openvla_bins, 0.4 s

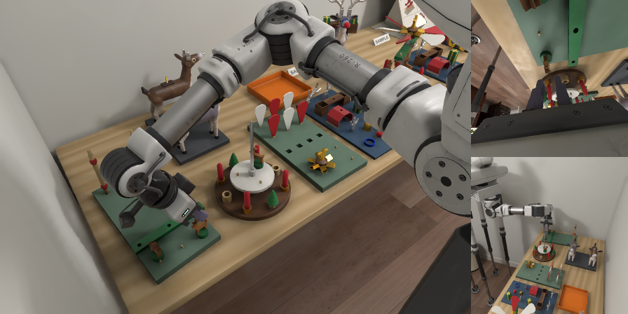R -81 116 735, 42 41 81, -65 -48 58, 22. Base. Camera 679, -4 -74 -67

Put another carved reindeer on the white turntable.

130 148 148 129 128 131 50 128 128 128
